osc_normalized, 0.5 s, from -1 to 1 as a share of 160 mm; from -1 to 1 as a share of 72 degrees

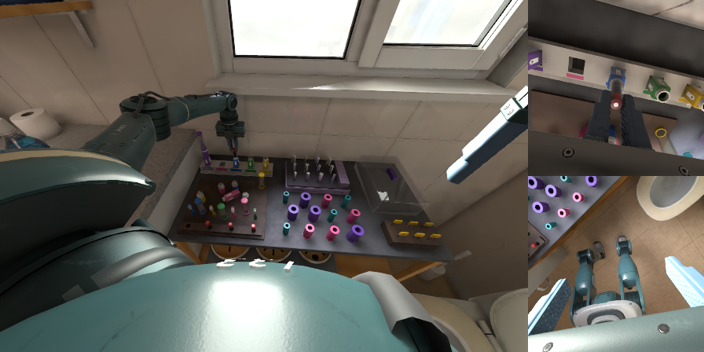R 328 -129 468, 0 0 -100, 0 -100 0, 110. L 555 484 123, 1 0 -100, 47 -88 0, 13. Base. Head 32 47. Camera 97 42 604, 58 36 -73, 53 -85 0

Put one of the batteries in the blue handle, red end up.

[0.000, 0.000, 0.000, 0.000, 0.000, 0.000, -1.00, 0.001, 0.001, -0.078, 0.000, 0.000, 0.000, 0.81, 0.000, 0.000, 0.000, 0.000, 0.000]
